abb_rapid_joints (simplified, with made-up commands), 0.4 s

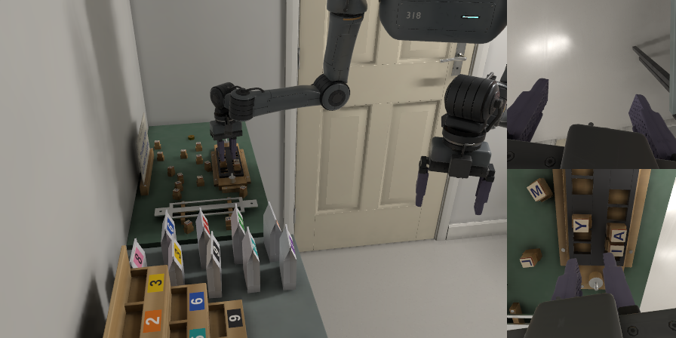R joints -8 2 58 97 60 -98 26, 126 -592 89, 0 0 -100, -60 80 0, 28. L joints 34 -14 -17 78 -3 -114 25, 565 29 291, 0 0 -100, 0 -100 0, 94. Torso joints 670. Base. Camera 1365 -96 773, -83 -27 -48, -30 95 -2
T_ROB_R: MoveAbsJ [-8.0,1.7,57.6,97.1,60.3,-98.4,25.6], v10, fine, tool0;
T_ROB_R: g_MoveTo 27.9;
T_ROB_L: MoveAbsJ [34.1,-13.8,-16.9,78.0,-3.5,-114.5,24.8], v10, fine, tool0;
T_ROB_L: g_MoveTo 94.0;
Set_torso [670.1];
Set_base [0.0,0.0,0.0];

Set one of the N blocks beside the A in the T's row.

T_ROB_R: MoveAbsJ [-9.4,-3.2,46.3,102.2,52.7,-95.5,17.3], v300, fine, tool0;
